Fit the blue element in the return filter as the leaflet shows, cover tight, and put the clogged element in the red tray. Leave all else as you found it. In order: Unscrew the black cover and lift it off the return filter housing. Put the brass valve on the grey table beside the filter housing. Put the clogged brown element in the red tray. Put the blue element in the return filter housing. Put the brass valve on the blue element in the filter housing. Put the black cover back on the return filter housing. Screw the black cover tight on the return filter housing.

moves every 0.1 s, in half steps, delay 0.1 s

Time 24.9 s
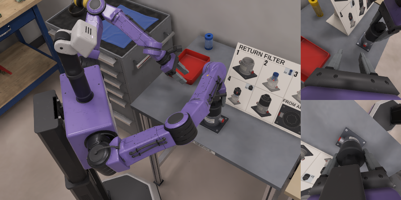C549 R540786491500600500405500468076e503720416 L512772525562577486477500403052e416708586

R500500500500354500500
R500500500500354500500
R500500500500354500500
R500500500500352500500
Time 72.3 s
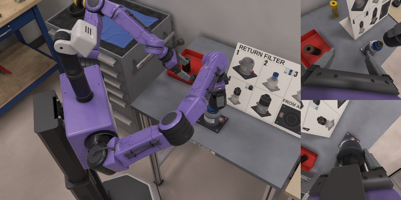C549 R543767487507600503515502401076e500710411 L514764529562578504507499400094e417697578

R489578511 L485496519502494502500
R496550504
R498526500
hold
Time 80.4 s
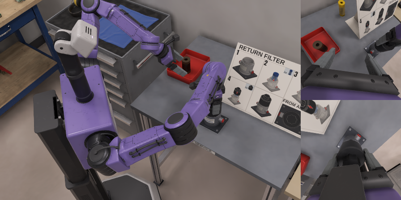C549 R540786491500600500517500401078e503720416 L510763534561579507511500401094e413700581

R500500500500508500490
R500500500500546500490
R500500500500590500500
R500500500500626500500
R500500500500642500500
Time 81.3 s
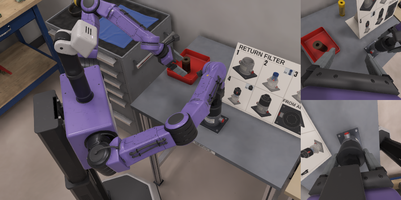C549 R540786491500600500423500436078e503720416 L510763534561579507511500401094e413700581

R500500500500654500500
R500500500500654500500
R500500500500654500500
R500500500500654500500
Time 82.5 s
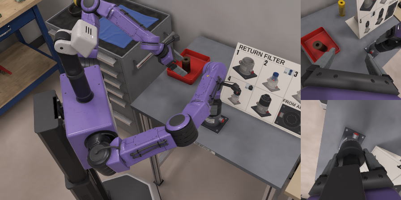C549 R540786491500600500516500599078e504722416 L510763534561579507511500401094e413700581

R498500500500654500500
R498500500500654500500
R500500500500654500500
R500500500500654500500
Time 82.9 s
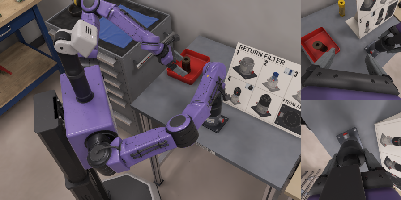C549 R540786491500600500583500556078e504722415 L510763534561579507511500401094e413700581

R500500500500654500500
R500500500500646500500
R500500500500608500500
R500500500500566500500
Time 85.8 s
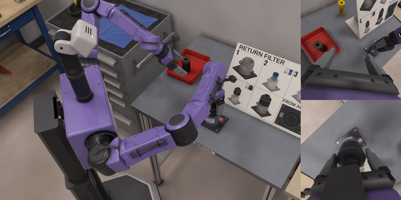C549 R540786491500600500436500577089e503721416 L510763534561579507511500401094e413700581

R500498500502346500500
R500500500500346500500
R500500500500346500500
R498500500500346500500
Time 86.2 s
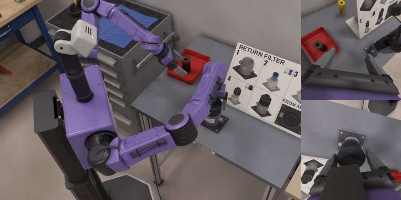C549 R540786491500600500400500506089e503721416 L510763534561579507511500401094e413700581

R500500500500346500500
R500500500500346500500
R500500498500346500500
R500500500500346500500
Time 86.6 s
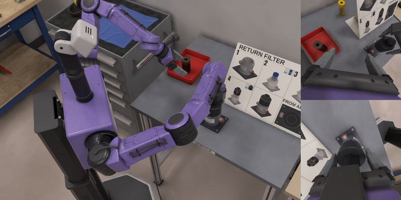C549 R540786491500600500420500440089e503720416 L510763534561579507511500401094e413700581

R500500500500346500500
R500500500500352500500
R500500500500390500500
R500500500500434500500
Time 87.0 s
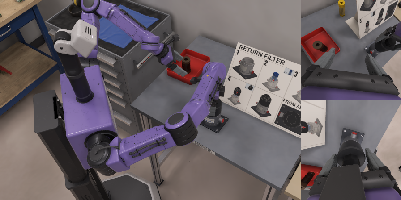C549 R540786491500600500488500401089e503720416 L510763534561579507511500401094e413700581

hold
R498500500498490500460
R498500500498498500460
R498500500500500500460
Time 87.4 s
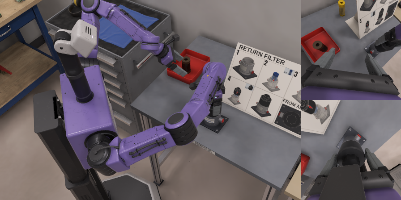C549 R540786491500600500517500401077e503720416 L510763534561579507511500401094e413700581

R498500500500500500490
R498500500500508500490
R498500500500546500490
R498500500500590500500
R498500500500626500500
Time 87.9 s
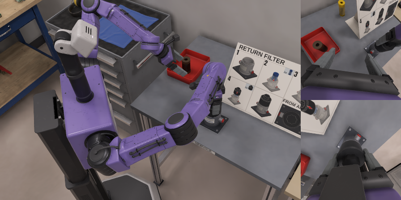C549 R540786491500600500512500401077e503720416 L510763534561579507511500401094e413700581

R498500500500642500500
R498500500500650500500
R498500500500652500500
R498500500500654500500
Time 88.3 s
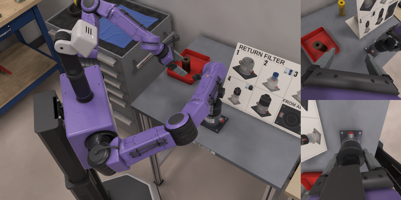C549 R540786491500600500447500415077e503720416 L510763534561579507511500401094e413700581

R498500500500654500500
R500500500500654500500
R500500500500654500500
R500500500500654500500
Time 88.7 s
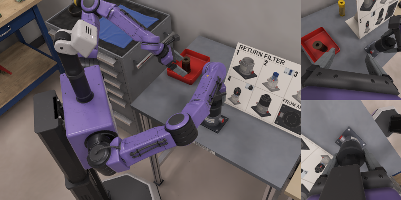C549 R540786491500600500402500480077e503721416 L510763534561579507511500401094e413700581

R500500500500654500500
R500500500500654500500
R500500500500654500500
R500500500500654500500e498498500
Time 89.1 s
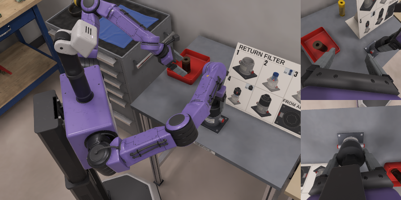C549 R540786491500600500424500565077e504722416 L510763534561579507511500401094e413700581

R500498500500654500500
R500498500500654500500
R500498500500654500500
R500498500500654500500
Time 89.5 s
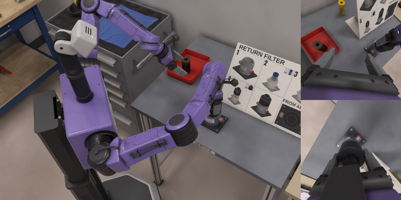C549 R540786491500600500495500600077e504722416 L510763534561579507511500401094e412700581

R500498500500654500500
R500498500500654500500
R500498500500654500500
R500498500500654500500
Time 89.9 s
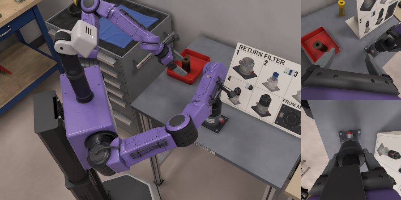C549 R540787491500600500569500572077e504722416 L510763534561579507511500401094e412700581

R500498500500654500500
R500498500500654500500
R500498500500648500500
R500498500500610500500
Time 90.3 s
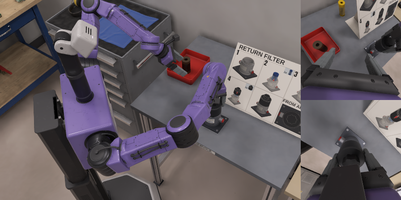C549 R540787491500600500600500510077e504723415 L510763534561579507511500401094e412700581

hold
hold
R500498500500510500500
hold
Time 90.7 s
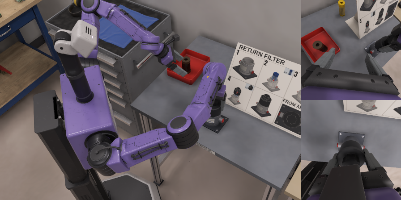C549 R540787491500600500593500464077e504724415 L510763534561579507511500401094e412700581

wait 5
R498496500
hold
hold
hold
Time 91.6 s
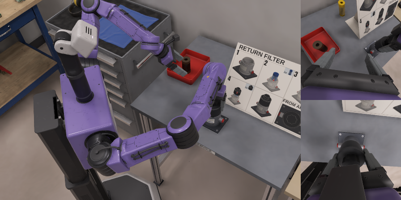C549 R540787491500600500593500462077e504724415 L510763534561579507511500401094e412700581

R498496500500500500514
R498496500500500500512
hold
hold
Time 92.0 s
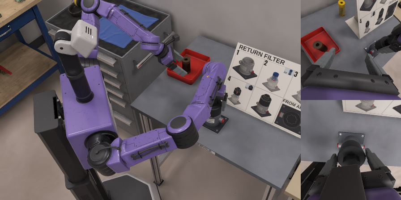C549 R540786491500600500593500462089e504724415 L510763534561579507511500401094e412700581

R502502498500492500500
R502502500500454500500
R500500500500412500500
R500500500500376500500
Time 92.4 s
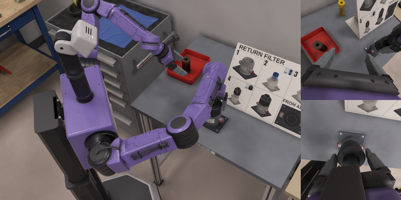C549 R540786491500600500596500472089e504724415 L510763534561579507511500401094e412700581

R500498500500356500500
R500500498500350500500
R500500500500346500500
R500500500500346500500
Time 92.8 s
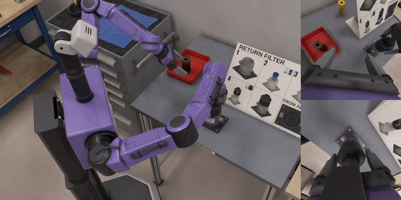C549 R540786491500600500590500543089e504723415 L510763534561579507511500401094e412700581

R500498500500346500500
R498498500500346500500
R498500500500346500500
R498500500500346500500
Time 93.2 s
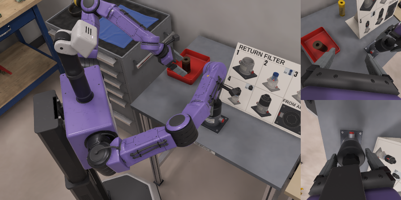C549 R540786491500600500531500595089e504722416 L510763534561579507511500401094e412700581

R500500500500346500500
R500500500502346500500
R500500500502346500500
R500500500502346500500
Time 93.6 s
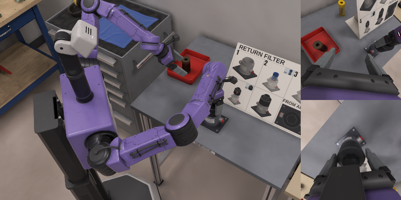C549 R540786491500600500452500588089e503721416 L510763534561579507511500401094e412700581

R500500500500346500500
R500500500500346500500
R500498500500346500500
R500498500500346500500
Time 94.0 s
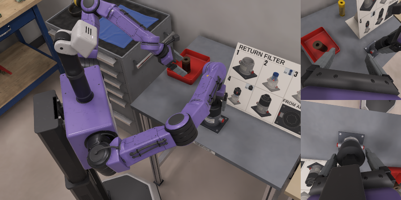C549 R540786491500600500403500525089e503721416 L510763534561579507511500401094e412700581

R500500498500346500500
R500500498500346500500
R500500498500346500500
R500500500500346500500
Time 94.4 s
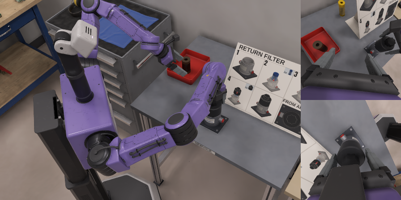C549 R540786491500600500415500447089e503720416 L510763534561579507511500401094e412700581

R500500500500346500500
R500500500500346500500
R500500500500352500500
R500500500500390502500
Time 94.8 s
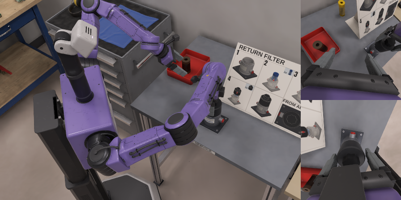C549 R540786491500600500479500402089e503720416 L510763534561579507511500401094e412700581

hold
R500500500500472500500
R500500500500490500460
R500500500500498500460
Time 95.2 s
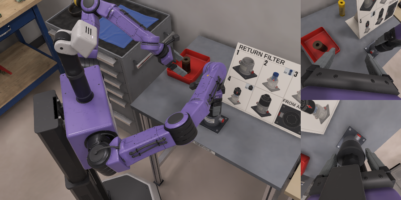C549 R540786491500600500517500402077e503720416 L510763534561579507511500401094e412700581

R500498500500500500460
R500498500500500500490
R500498500500508500490
R500498500500546500490
R500498500500590500500
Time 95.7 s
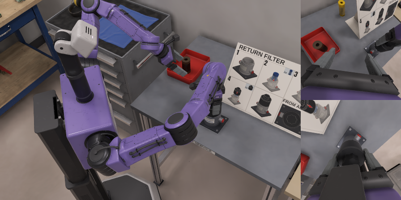C549 R540786491500600500516500401077e503720416 L510763534561579507511500401094e412700581

R500498500500628500500
R500498500500646500500
R500498500500652500500
R500498500500654500500
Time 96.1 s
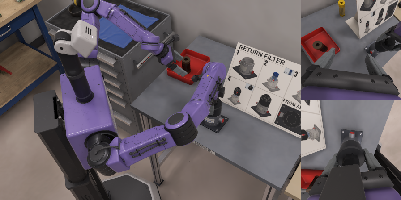C549 R540786491500600500446500416077e503720416 L510763534561579507511500401094e412700581

R500498500500656500500
R500498500500656500500
R500498500500656500500
R500498500500656500500
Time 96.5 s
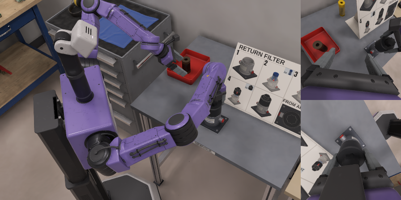C549 R540786491500600500404500472077e503721416 L510763534561579507511500401094e412700581

R498498500500656500500
R498498500500656500500
R498498500500656500500
R498498500500656500500
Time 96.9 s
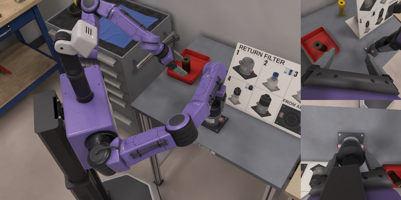C549 R540787491500600500420500560077e504722416 L510763534561579507511500401094e412700581

R498498500500656500500e500498502
R498498500500650500500
R498498500500612500500
R498498500500568500500
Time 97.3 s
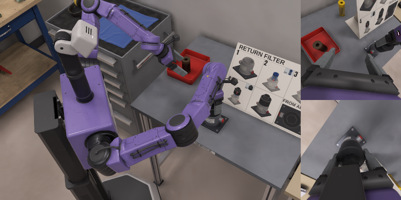C549 R540787491500600500476500597077e504722416 L510763534561579507511500401094e413700581

hold
hold
hold
hold
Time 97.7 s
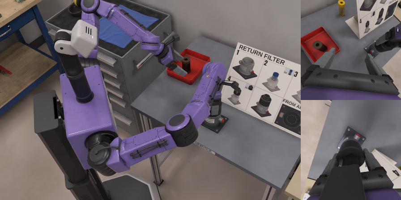C549 R540786491500600500493500600077e504721416 L510763534561579507511500401094e413700581

R500500500500510502517
hold
R500500500
R500500500500504500500
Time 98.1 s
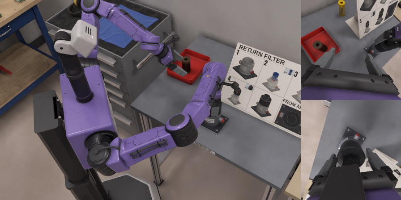C549 R540786491500600500496500600094e504722416 L510763534561579507511500401094e413700581

R500496500
R500474500
R498446498500500498500
R488418495503492492500
